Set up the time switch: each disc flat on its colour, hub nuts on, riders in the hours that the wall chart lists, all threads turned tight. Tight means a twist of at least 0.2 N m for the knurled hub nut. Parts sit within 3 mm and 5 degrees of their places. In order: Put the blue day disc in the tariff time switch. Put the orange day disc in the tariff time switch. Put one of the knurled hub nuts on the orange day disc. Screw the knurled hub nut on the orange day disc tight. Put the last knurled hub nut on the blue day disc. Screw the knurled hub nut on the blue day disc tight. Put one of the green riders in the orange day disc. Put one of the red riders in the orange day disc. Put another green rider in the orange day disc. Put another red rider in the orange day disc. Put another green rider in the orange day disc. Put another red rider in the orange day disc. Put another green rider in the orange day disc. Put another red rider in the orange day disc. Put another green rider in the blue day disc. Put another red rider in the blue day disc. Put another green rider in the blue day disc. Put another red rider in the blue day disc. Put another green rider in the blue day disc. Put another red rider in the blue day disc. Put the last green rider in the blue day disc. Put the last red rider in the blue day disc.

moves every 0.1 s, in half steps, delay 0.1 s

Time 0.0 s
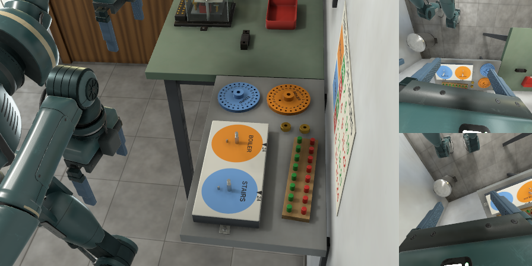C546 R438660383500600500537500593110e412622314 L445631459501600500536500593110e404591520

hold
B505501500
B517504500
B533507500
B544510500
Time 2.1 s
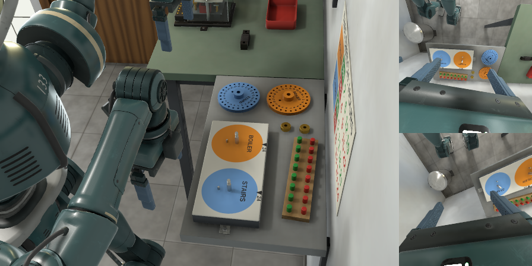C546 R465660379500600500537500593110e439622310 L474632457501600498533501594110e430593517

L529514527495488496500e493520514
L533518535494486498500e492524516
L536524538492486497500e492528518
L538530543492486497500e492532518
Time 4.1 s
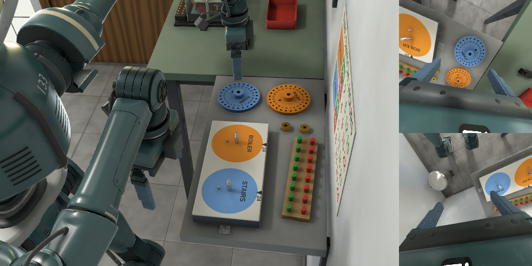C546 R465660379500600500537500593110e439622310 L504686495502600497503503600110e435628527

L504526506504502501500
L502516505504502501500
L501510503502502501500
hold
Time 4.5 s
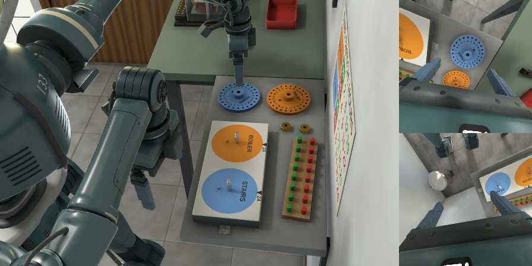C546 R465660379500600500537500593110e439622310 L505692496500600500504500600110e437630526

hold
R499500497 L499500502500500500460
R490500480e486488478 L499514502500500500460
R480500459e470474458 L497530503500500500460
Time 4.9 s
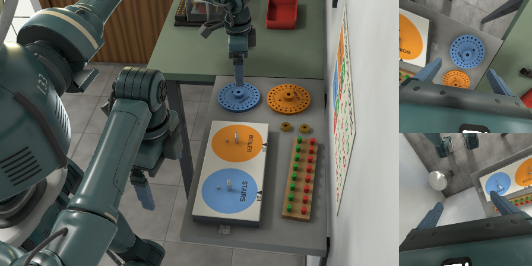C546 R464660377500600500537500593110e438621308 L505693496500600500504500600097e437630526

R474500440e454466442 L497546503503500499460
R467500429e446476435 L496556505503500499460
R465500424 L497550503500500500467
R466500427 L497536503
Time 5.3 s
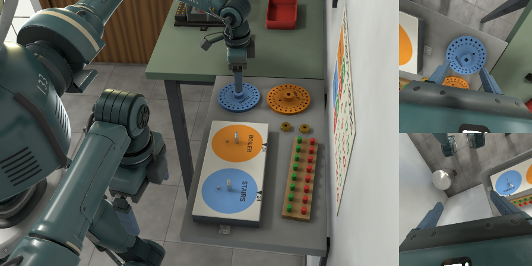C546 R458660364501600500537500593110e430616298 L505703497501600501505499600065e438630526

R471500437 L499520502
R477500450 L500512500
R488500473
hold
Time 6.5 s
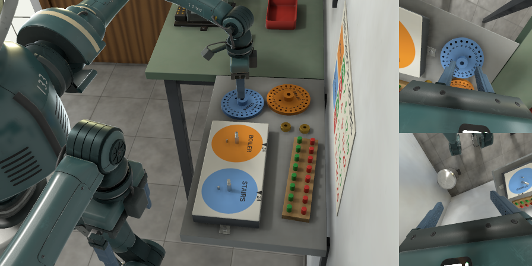C546 R452660352500600500537500593110e418619286 L507706491501600501505499600046e442633525

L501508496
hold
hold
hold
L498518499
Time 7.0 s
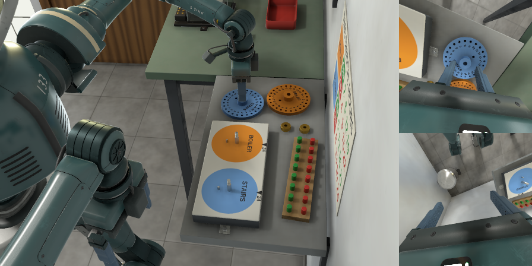C546 R452660352500600500537500593110e418619286 L507707491501600501505499600046e443633524

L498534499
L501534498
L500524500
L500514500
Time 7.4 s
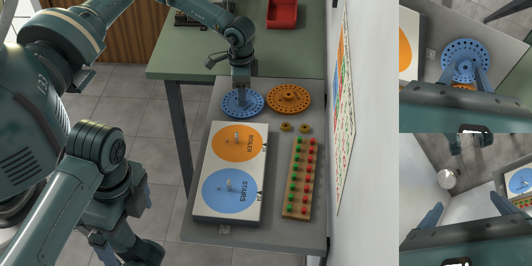C546 R452660352500600500537500593110e418619286 L507713490501600501505499600046e444634524

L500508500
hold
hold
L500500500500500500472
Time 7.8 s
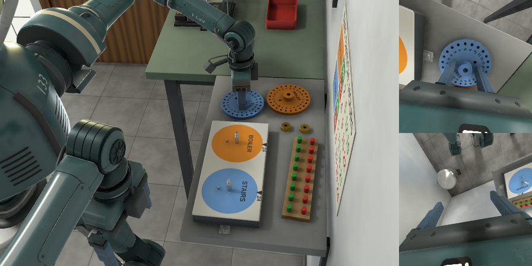C546 R452660352500600500537500593110e418619286 L506715490501600501505499600046e444634524

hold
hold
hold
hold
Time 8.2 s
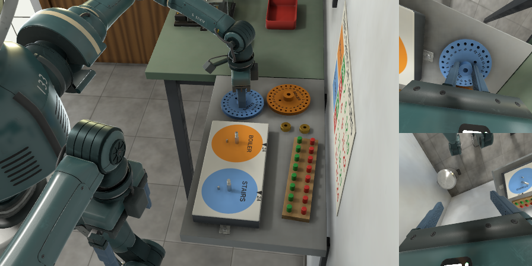C546 R452660352500600500537500593110e418619286 L506715490501600501505499600029e444634524

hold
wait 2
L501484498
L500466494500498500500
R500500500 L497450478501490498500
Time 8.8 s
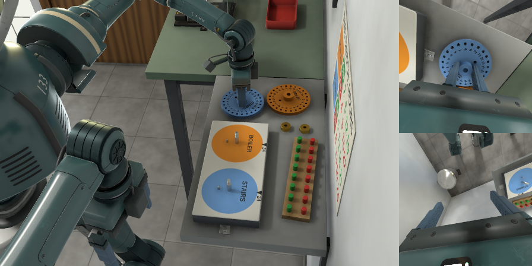C546 R452660352500600500537500593110e418619286 L507711490501600501504499600029e444634524

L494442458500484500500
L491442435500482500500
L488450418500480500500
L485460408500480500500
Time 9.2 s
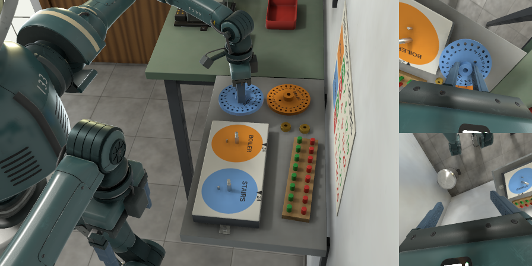C546 R452660352500600500537500593110e418619286 L505701479501600501492499600029e445634524

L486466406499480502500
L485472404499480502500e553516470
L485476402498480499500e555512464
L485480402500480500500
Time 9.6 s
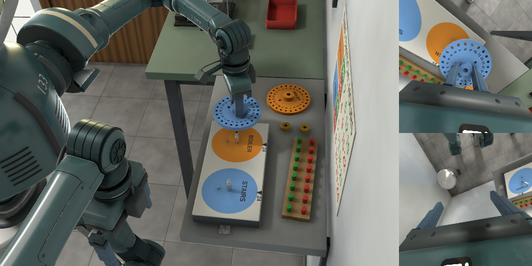C546 R452660352500600499537500593110e418619286 L501693455501600500475500597029e458638516

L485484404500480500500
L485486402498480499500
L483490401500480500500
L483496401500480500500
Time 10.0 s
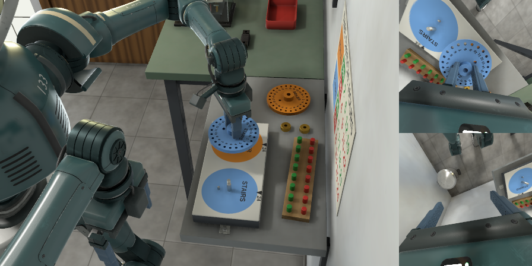C546 R452660352500600499537500593110e418619286 L498690433501600501461500592029e472643502

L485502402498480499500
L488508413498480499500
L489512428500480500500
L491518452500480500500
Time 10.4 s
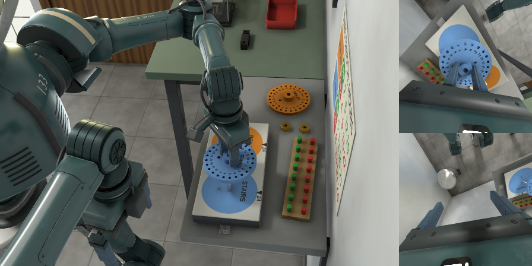C546 R452660352500600499537500593110e418619286 L495692413500600501447500585029e481647486

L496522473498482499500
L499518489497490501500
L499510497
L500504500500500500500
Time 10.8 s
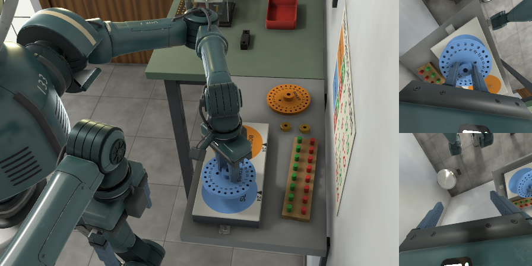C546 R452660352500600500537500593110e418619286 L495695410500600500440500580029e482649483

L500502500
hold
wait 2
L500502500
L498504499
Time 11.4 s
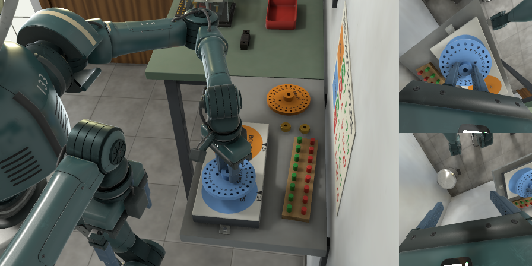C546 R452660352500600500537500593110e418619286 L495696410500600500440500580029e482649483

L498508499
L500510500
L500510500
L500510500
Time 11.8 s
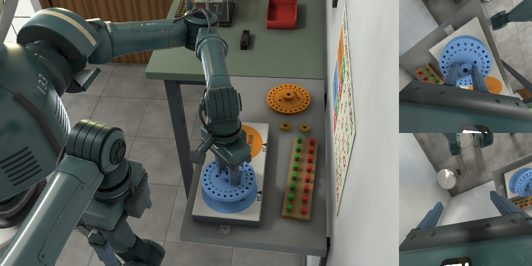C546 R452660352500600500537500593110e418619286 L494698410500600500440500580029e482650483

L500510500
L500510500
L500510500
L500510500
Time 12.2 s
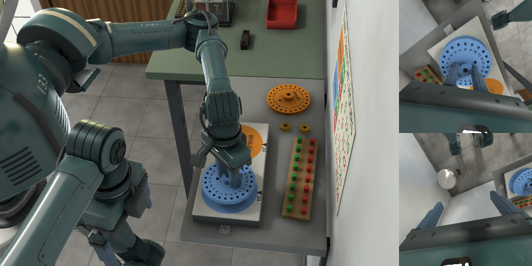C546 R452660352500600500537500593110e418619286 L494700410500600500440500580029e482651483

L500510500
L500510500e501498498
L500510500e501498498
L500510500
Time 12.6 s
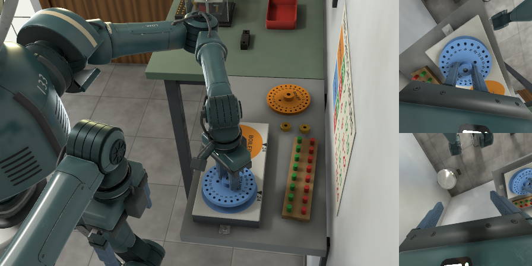C546 R452660352500600500537500593110e418619286 L494703410500600500440500580029e481651483

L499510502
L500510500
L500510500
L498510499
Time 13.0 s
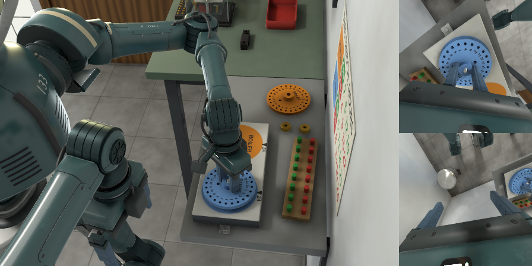C546 R452660352500600500537500593110e418619286 L494706410500600500440500580029e481652483

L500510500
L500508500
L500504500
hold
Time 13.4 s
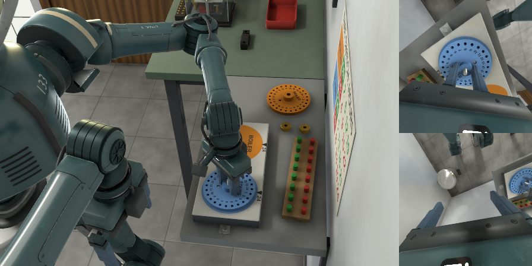C546 R452660352500600500537500593110e418619286 L494707410500600500440500580029e481653483

hold
L500500500
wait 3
L500500500500500500510
L500500500500500500509
hold
hold
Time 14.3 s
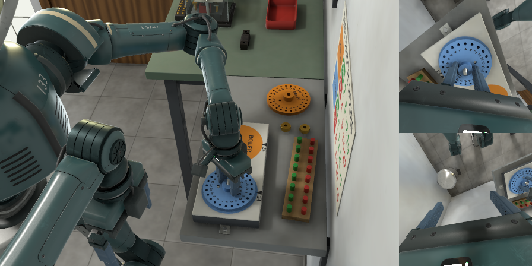C546 R452660352500600500537500593110e418619286 L494707410500600500440500580038e481653483

L500496500
L500482500
L502468505500498500508
L511456523
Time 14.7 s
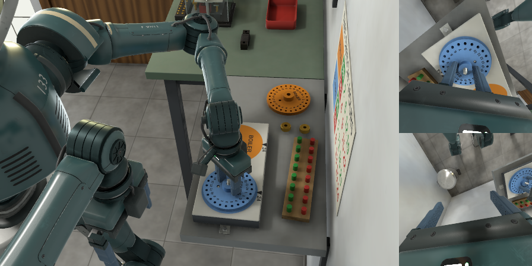C546 R452660352500600500537500593110e418619286 L494705410500600500440500580038e481652483

L525452545
L538462568
L545474583
L550484589
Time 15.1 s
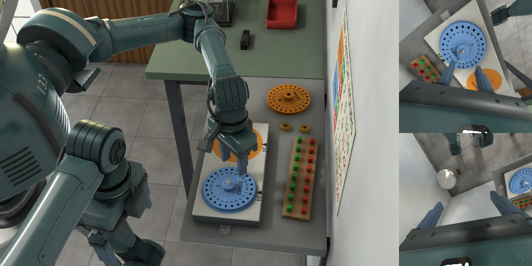C546 R452660352500600500537500593110e418619286 L499696419500600500439500580046e479647491

L550490589
L550494587
L550498589
L548500588
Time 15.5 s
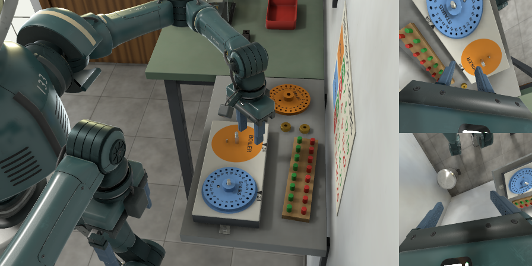C546 R452660352500600500537500593110e418619286 L510693439500600500439500580046e471643503

L550502589
L550506589
L550510589
L550512589
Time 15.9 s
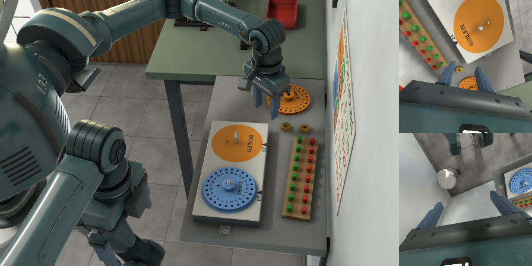C546 R452660352500600500537500593110e418619286 L522694462500600500439500580046e464641510

L548516587
L548520587
L546526581503510499500
L540530569503534499500
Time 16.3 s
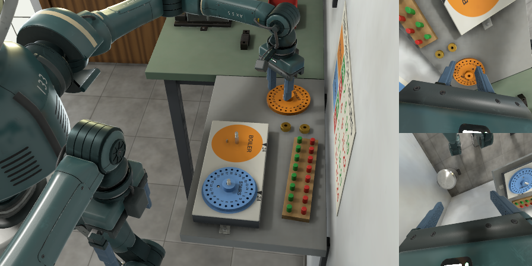C546 R452660352500600500537500593110e418619286 L533698481500600500440500580046e464642510

L530534553501558498500
L518532534500566500500
L511528518502560501500e505502493
L504520506503534499500e503500497
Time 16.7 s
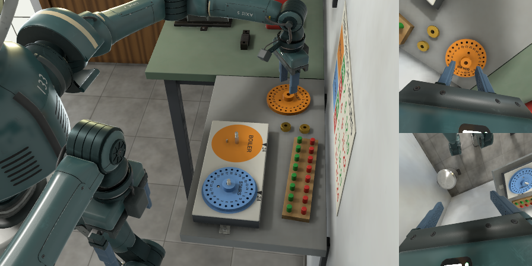C546 R452660352500600500537500593110e418618286 L538705492500600500477500597046e466643508

L502510501501510498500e500500500
hold
hold
L499518497
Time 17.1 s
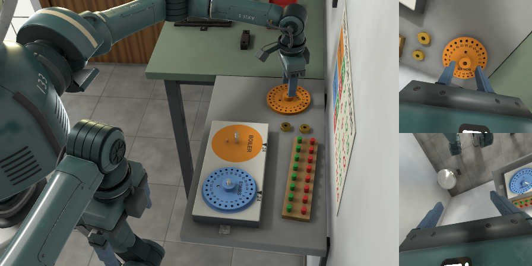C546 R452660352500600500537500593110e418618286 L538707492500600501487499599046e466643508

L499534497
L499534497
L501524498
L500514500
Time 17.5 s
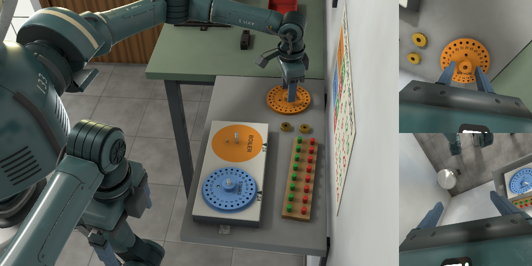C546 R452660352500600500537500593110e418618286 L538713492501600501486499599046e466645507

L500508500
hold
hold
L500500500500500500472
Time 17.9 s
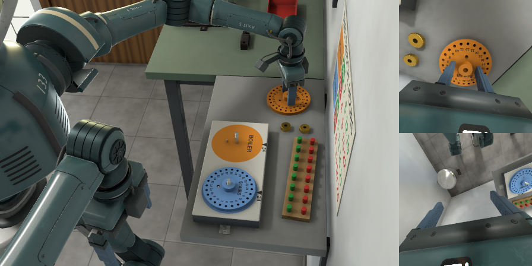C546 R452660352500600500537500593110e418618286 L538715492501600501486499599046e466646507

hold
hold
hold
hold
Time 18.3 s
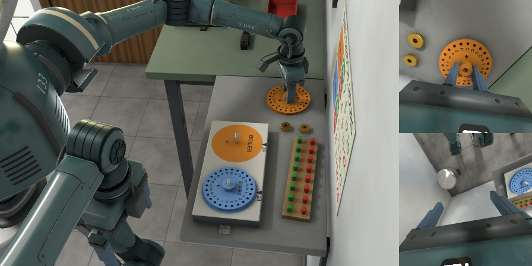C546 R452660352500600500537500593110e418618286 L538715492501600501486499599029e466646507

hold
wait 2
L499486497
L494470494500502500500
L481458476500508500500
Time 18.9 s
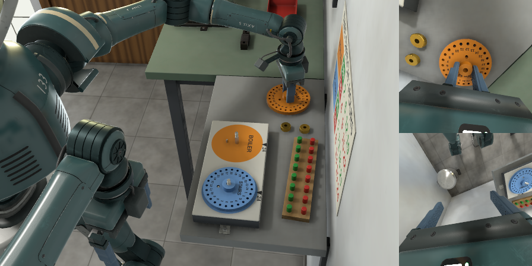C546 R452660352500600500537500593110e418618286 L538713491501600501487499599029e466645507

L464456458500512500500
L453456446500514500500
L446458437499516502500
L441464433499516502500
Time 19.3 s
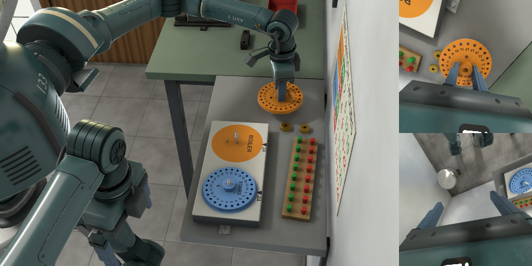C546 R452660352500600500537500593110e418618286 L530703481501600501496499600029e462642512

L441468433497516501500
L439470430497516501500
L440472429500516500500
L440476429500516500500
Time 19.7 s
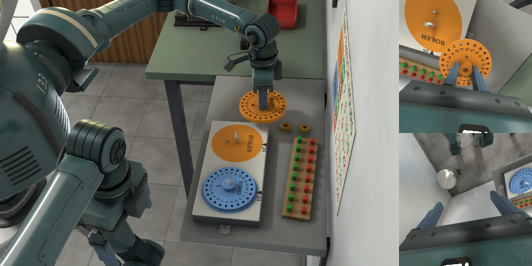C546 R452660352500600500537500593110e418618286 L515696464501600501510499600029e460640514

L440480429499516502500
L444486436499516502500
L453494446499516502500
L469504462500516500500
